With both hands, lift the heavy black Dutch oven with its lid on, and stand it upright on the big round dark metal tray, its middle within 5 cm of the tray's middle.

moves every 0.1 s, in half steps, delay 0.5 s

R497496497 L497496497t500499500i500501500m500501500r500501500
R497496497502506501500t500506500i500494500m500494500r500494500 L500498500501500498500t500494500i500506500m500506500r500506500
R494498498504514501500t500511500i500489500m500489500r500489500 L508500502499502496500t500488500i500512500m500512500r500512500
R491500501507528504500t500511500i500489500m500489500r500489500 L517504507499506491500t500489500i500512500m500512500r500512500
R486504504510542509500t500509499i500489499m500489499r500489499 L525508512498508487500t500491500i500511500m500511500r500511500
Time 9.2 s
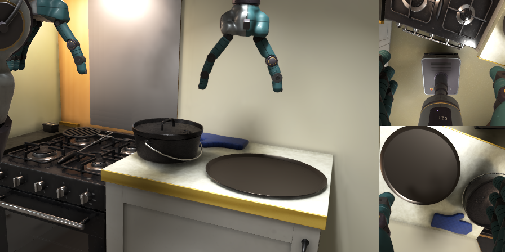C513 R541527537500600500400500509202t500381732i537616735m500616735r463616735e481402449 L380523561500600500600500491202t500620732i537383734m500383734r463383734e320389478

R486506504510552514500t500507499i500489499m500489499r500489499 L533510515499508483500t500493500i500511500m500511500r500511500
R484508505512560516500t500506500i500489500m500489500r500489500 L537510516500510481500t500494500i500511500m500511500r500511500
R482508505511564518500t500507500i500488500m500488500r500488500 L540510519500512479500t500494500i500511500m500511500r500511500
R480508504510564520500t500508500i500487500m500487500r500487500 L540512519498510479500t500493500i500511500m500511500r500511500
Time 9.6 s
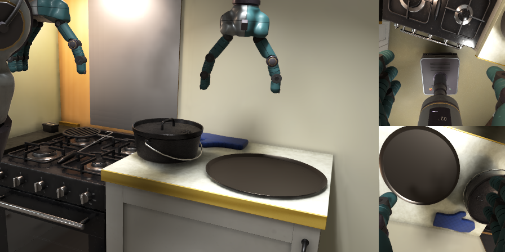C513 R540528538499600502401499516190t500389733i537607735m500607735r463607735e481402449 L382524562502600499600498490189t500610732i537393735m500393735r463393735e320390478

R482508505510562522500t500508500i500488500m500488500r500488500 L540512519498510479500t500492500i500511500m500511500r500511500
R482508505507560523500t500509499i500488500m500488500r500488500 L542514520501510477500t500491499i500511500m500511500r500511500
R484508503506560527500t500509499i500488500m500488500r500488500 L542514520501510477500t500491499i500511500m500511500r500511500
R482508505506560529500t500510500i500488500m500488500r500488500 L540512519501510477500t500490499i500512500m500512500r500512500
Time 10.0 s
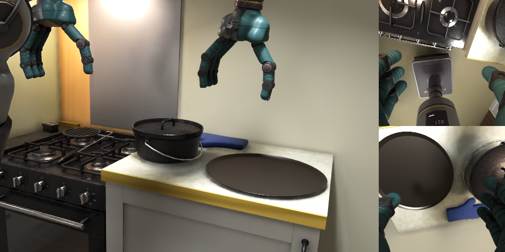C513 R537530540492599512417487555167t500398732i537593734m500593734r463593734e481401447 L390527566513599497598487483166t500602733i537407735m500407735r463407735e319393483

R482510505506560529500t500511500i500495500m500495500r500495500 L540512519503510478500t500490500i500512500m500512500r500512500
R482510505503558530500t500512500i500495500m500495500r500495500 L541512517503510478500t500489500i500505500m500505500r500505500
R482508505502558534500t500512500i500496500m500496500r500496500 L541512517503508478500t500489500i500504500m500504500r500504500
R482510505501556536500t500512500 L540514519503508478500t500489500
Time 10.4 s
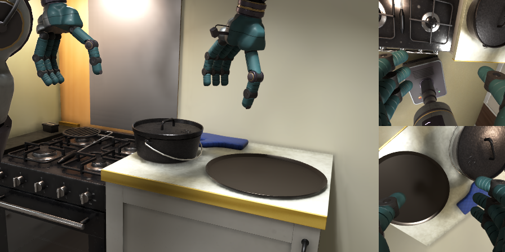C513 R534533542484596523456472585141t500408732i537578734m500578734r463578734e482400444 L400530570527596495593472475143t500592732i537421735m500421735r463421735e316399491

R482512505499556537500t500502500 L542514520503508476500t500501500i500501500m500501500r500501500
R482510505498554539500t500510500i500493500m500493500r500493500 L542514520503510476500t500494500i500505500m500505500r500505500
R481510507498552539500t500504500i500499500m500499500r500499500 L542514520503508476500t500497500i500501500m500501500r500501500
R484510505496552541500t500508500i500497500m500497500r500497500 L540514519503508476500t500495500e480562544
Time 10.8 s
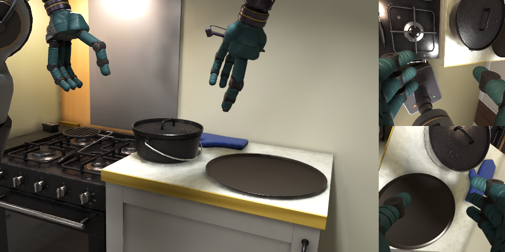C513 R530536544476591534506466594120t500420732i537569734m500569734r463569734e483401442 L410533575540591492586460468120t500581732i537432735m500432735r463432735e314406498

R482510505494550544500t500501500i500503500m500503500r500503500 L541514517505508477500t500495500e480564542
R479510506494550544500i500502500m500502500r500502500 L543512518505508477500t500492500i500503500m500503500r500503500e483568541
R482512505494548546500t500498500 L543514518505506477500t500498500i500499500m500499500r500499500
R482510505491546548500 L540514519505506477500i500499500m500499500r500499500
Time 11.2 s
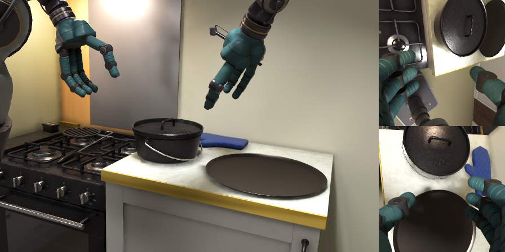C513 R526539546468583546558478579104t500431732i537563734m500563734r463563734e487403441 L422537580555583490574446460109t500573732i537436735m500436735r463436735e310418508

R482510505491544548500t500499500 L542514520505506477500t500501500
R482512505491544549500 L543514518505506477500
R484512505490542551500 L541516517505506477500
R482512505490538551500 L541514517507504477500
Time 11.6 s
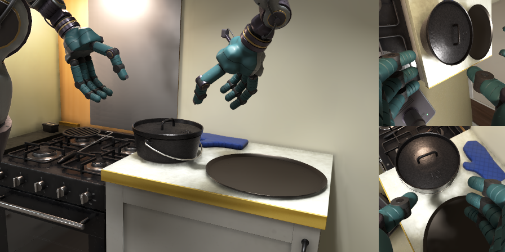C513 R522542548462575554584503554104t500433732i537565734m500565734r463565734e489405442 L430540584565575488564438454103t500568732i537436735m500436735r463436735e308427514

R484510505489534547500 L539512516507504479500
R484508505491528543500 L534510513506504481500
R487504502492520531500 L524508512505502485500
R492502499495514522500 L515504507501500490500
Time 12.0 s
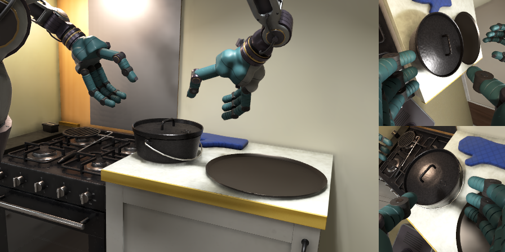C513 R518545550456563564588545517105t500432732i537565734m500565734r463565734e494411444 L442544588576564486549430448105t500568732i537435735m500435735r463435735e306446523

R494496498498508512500 L508498501
L501496496501498496500
L499496496
R496496499
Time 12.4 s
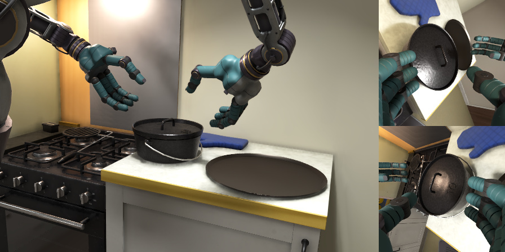C513 R516547552452554569572569496105t500432732i537565734m500565734r463565734e497415445 L449547592582555485539427444105t500568732i537435735m500435735r463435735e307456526

L496496499
hold
hold
R495492496 L495494496
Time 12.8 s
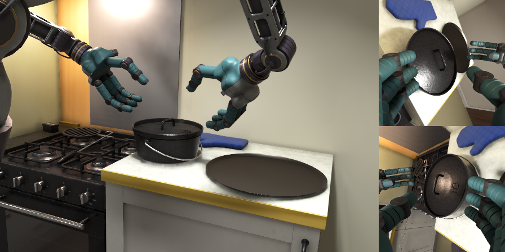C513 R515547552451552570566575491105t500432732i537565734m500565734r463565734e498417445 L451547592584552486536426444105t500568732i537435735m500435735r463435735e307461528

L495492496
hold
L497496497
hold
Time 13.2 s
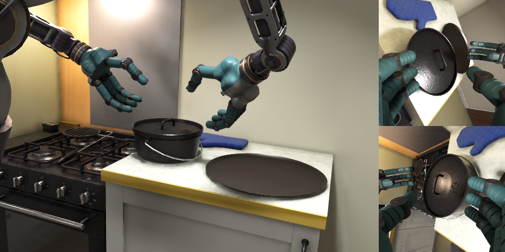C513 R515547552451552570566574491105t500432732i537565734m500565734r463565734e498417445 L451547593584552486536426444105t500568732i537435735m500435735r463435735e307461528

hold
R494496500 L494498500
R491500503 L491500503
R485514508 L487512507
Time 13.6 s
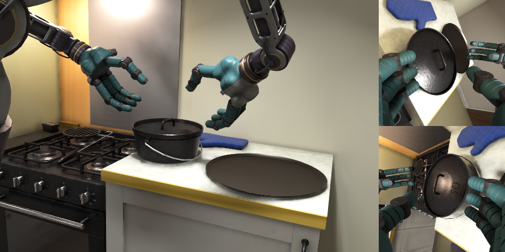C513 R515547552451552570567574491105t500432732i537565734m500565734r463565734e498417445 L450547592584552486536426444105t500568732i537435735m500435735r463435735e306460527

R482528511 L489528507
R479550512 L495550503
R479568512e518548537 L503566499
R480576510 L509576492500500500500
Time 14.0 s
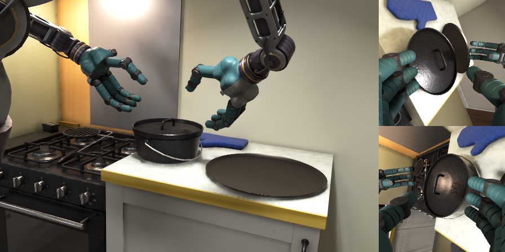C513 R514547552451552570566574491105t500432732i537565734m500565734r463565734e498417445 L450547593584552486536426444105t500568732i537435735m500435735r463435735e306461527

R481576509 L512576489e518564510
R481566509 L517566485e517554505
R476552509 L519552485e522544505
R473532512 L521532481e522526503
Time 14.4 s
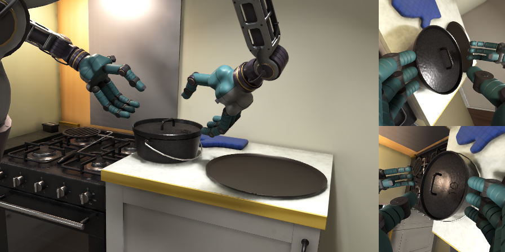C513 R511556555451552570566574492105t500432732i537565734m500565734r463565734e500421448 L449556594584552485536426444105t500568732i537435735m500435735r463435735e307465529

R470518514 L521520479e518520502
R468506515 L526506479
R467498517 L528500479
R467496517 L530494478
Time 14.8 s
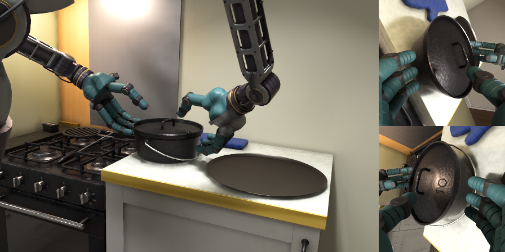C513 R506574558450551570566575492105t500432732i537565734m500565734r463565734e505434456 L453573592584551485535425444105t500568732i537435735m500435735r463435735e310479531

R464494520 L531494474
R459494523m500495501 L534494471m500506500
R452494527m500492501 L540496466m500509501r500503500
R454496525m500488502r500495501 L540498466m500512501r500505500
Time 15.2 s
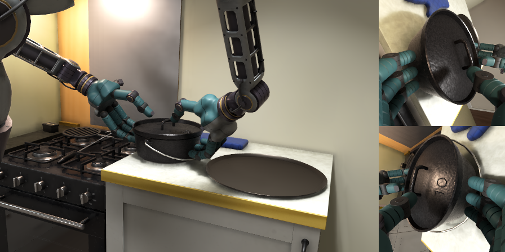C513 R501577561451551570566574492106t500432732i537565734m500566734r463565734e504435458 L458577588584552485536426444105t500568732i537435735m500434735r463435735e312481531

Ri500495501m500485502r500493501 Li500506500m500515501r500507501
R462496521i500493501m500482502r500491501 Lm500518501r500509501
Ri500492501m500479501r500489501 Li500509500m500520501r500511501
Ri500490500m500477501r500488501 Lm500522501r500512501
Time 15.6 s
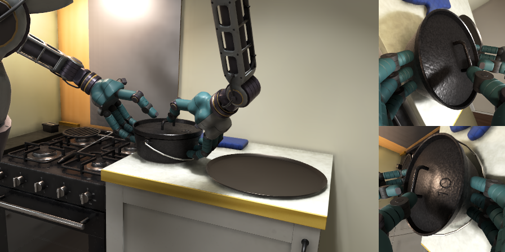C513 R498577563455555570569571488115t500432732i537569734m500575734r463571734e502432458 L461576587583555489540428443115t500568732i537431734m500425734r463429734e314477531

R462496521i500490500m500475501r500487501 Li500510501m500524501r500513501
Ri500490500m500474500r500487500 Li500511501m500525501r500513501
R457494522i500490500m500473500r500487500 L534494467m500526500r500513500
R455492523i500490500m500472500r500487500 L539492464i500511500m500527500r500513500
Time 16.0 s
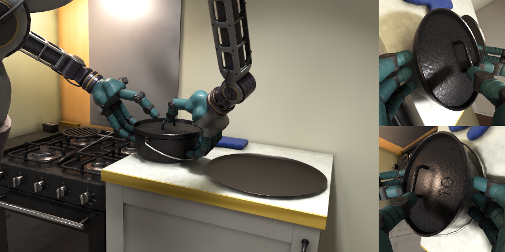C513 R498577563457558570570570486117t500432732i537571734m500577734r463572734e500429458 L462577587582557491542430442116t500568732i537429734m500424734r463428734e315474530

R452488525i500490500m500471499r500487500 L539490462m500528499r500514500
R452482527i500490500m500470499r500486500 L542484461i500511500m500530499
R452472527i500489500m500468499 L542474461m500531499r500515500
R450460526m500467499r500485500 L542460459i500512500m500533499r500516500
R450444526i500488500m500464498r500483500 L542446459m500535498
